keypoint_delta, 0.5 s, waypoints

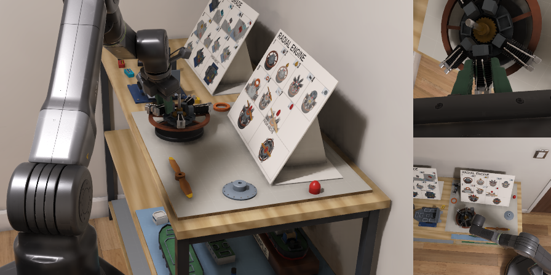R -103 726 1660, 9 91 41, 67 25 -70, 24. Base. Camera 836, 1 44 90, 100 -1 0

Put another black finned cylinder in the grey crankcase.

R497514503504500497496498506 B500500500
